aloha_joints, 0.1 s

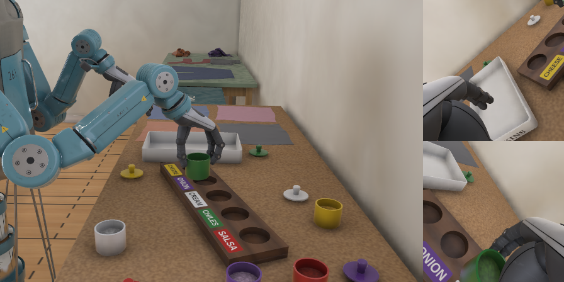R joints 36 20 -18 101 28 -86 6, 547 -200 113, 0 0 -100, 95 31 0, 51, tips 15 13 124, 21 79 125, 4 80 125. L joints 19 -2 -27 136 -13 -115 19, 395 110 148, 0 0 -100, -100 0 0, 96, tips 15 12 123, 21 -106 124, 4 -106 125. Torso joints 358. Base. Camera 389 -1071 458, 20 93 -32, 98 -20 3
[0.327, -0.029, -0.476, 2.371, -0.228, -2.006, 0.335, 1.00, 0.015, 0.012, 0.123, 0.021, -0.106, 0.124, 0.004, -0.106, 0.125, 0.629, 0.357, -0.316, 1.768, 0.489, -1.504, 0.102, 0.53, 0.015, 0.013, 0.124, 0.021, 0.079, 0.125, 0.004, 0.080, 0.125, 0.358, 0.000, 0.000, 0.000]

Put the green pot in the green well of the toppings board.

[0.327, -0.029, -0.477, 2.371, -0.229, -2.006, 0.336, 1.00, 0.015, 0.012, 0.123, 0.021, -0.106, 0.124, 0.004, -0.106, 0.125, 0.650, 0.383, -0.283, 1.687, 0.510, -1.462, 0.068, 0.38, 0.016, 0.027, 0.123, 0.021, 0.071, 0.124, 0.004, 0.075, 0.124, 0.358, 0.000, 0.000, 0.000]
